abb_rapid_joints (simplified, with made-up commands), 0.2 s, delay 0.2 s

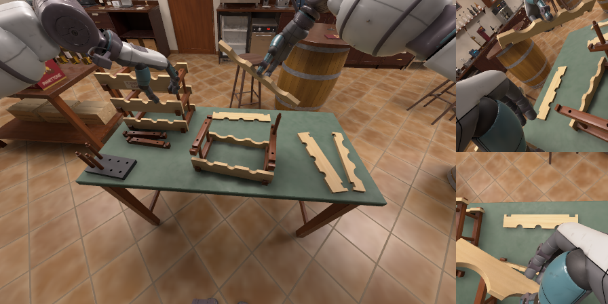R joints 121 36 -82 77 110 -84 70, 797 -62 349, -55 58 -60, 70 -7 -71, 22, tips 21 34 153, 31 76 154, 6 77 154. L joints 120 72 -83 119 83 -55 7, 686 266 317, 18 2 -98, -74 66 -12, 50, tips 21 -23 154, 29 -93 155, 6 -93 154. Torso joints 442. Base. Head 5 50. Camera 211 7 593, 64 5 -77, 8 -100 0
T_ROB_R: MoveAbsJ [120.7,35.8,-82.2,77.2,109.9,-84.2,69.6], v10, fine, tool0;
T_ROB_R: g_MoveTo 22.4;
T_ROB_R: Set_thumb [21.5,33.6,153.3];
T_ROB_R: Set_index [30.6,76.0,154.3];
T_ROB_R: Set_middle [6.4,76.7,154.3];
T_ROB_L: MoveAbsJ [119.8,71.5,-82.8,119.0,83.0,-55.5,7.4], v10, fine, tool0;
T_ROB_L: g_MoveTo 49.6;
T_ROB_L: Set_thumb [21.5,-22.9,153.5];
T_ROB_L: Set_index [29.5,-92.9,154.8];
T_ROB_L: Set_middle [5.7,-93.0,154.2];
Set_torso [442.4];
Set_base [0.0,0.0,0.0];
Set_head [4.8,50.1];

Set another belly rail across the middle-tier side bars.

T_ROB_R: MoveAbsJ [116.0,34.8,-81.1,80.8,115.8,-80.3,77.8], v200, fine, tool0;
T_ROB_R: g_MoveTo 7.7;
T_ROB_R: Set_thumb [24.2,62.5,143.9];
T_ROB_R: Set_index [29.7,58.5,148.1];
T_ROB_R: Set_middle [6.6,66.8,150.3];
T_ROB_L: MoveAbsJ [122.4,63.5,-83.2,123.3,68.7,-55.0,20.8], v300, fine, tool0;
T_ROB_L: g_MoveTo 49.7;
T_ROB_L: Set_thumb [21.6,-22.9,153.6];
T_ROB_L: Set_index [29.5,-93.1,154.8];
T_ROB_L: Set_middle [5.7,-93.4,154.4];
Set_base [-0.1,-0.1,0.0];
Set_head [4.7,50.0];
